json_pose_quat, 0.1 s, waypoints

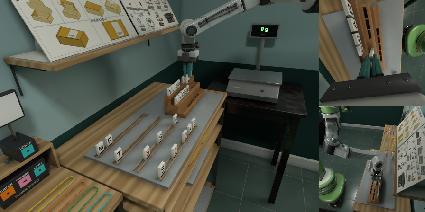R 748 -349 170, 0 0 -100, -99 12 0, 9. Base. Camera 511 656 520, 33 -83 -46, -94 -35 -4
{"arm": {"position": [0.748, -0.349, 0.170], "rotation": [0.001, -0.663, 0.749, 0.002], "gripper": 0.009}, "base": [0.000, 0.000, 0.000]}

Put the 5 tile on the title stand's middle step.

{"arm": {"position": [0.742, -0.387, 0.147], "rotation": [0.003, -0.662, 0.749, -0.006], "gripper": 0.000}}
